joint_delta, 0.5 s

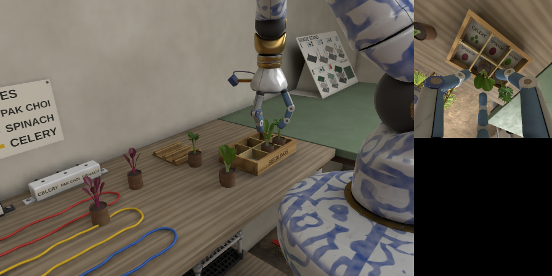R joints -26 31 -61 119 37 50 29, 414 -158 908, 1 0 -100, 6 -100 0, 53, tips 0 -35 147, 30 17 147, -30 17 147. Torso joints 504. Base. Camera -25 502 1186, 66 -65 -37, -71 -70 -5

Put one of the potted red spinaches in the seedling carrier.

R340469426430438599663501t500500500i500500500m500500500 B500500500
